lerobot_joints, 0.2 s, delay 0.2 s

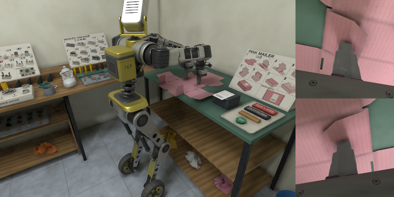R joints 85 9 -113 55 100 -68 53, 546 -71 21, 0 0 -100, -12 -99 0, 0. L joints 87 8 -113 51 103 -70 34, 562 80 38, 0 0 -100, -12 -99 0, 0. Torso joints 412. Base. Camera -533 -935 642, 49 72 -48, 81 -59 -6
{"right_j1.pos": 85.2, "right_j2.pos": 8.6, "right_j3.pos": -112.9, "right_j4.pos": 55.3, "right_j5.pos": 100.0, "right_j6.pos": -68.0, "right_j7.pos": 52.6, "right_grip.pos": 0, "left_j1.pos": 86.7, "left_j2.pos": 7.7, "left_j3.pos": -113.3, "left_j4.pos": 50.5, "left_j5.pos": 103.1, "left_j6.pos": -70.0, "left_j7.pos": 34.4, "left_grip.pos": 0, "t1.pos": 412.5, "forward.pos": 0.0, "left.pos": 0.0, "turn_left.pos": 0.0}

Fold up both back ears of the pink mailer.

{"right_j1.pos": 84.3, "right_j2.pos": 7.9, "right_j3.pos": -113.0, "right_j4.pos": 53.7, "right_j5.pos": 100.0, "right_j6.pos": -67.7, "right_j7.pos": 51.8, "right_grip.pos": 0, "left_j1.pos": 84.1, "left_j2.pos": 4.9, "left_j3.pos": -115.0, "left_j4.pos": 45.5, "left_j5.pos": 104.3, "left_j6.pos": -68.1, "left_j7.pos": 32.3, "left_grip.pos": 0, "t1.pos": 410.7, "forward.pos": 0.0, "left.pos": -0.1, "turn_left.pos": 0.0}
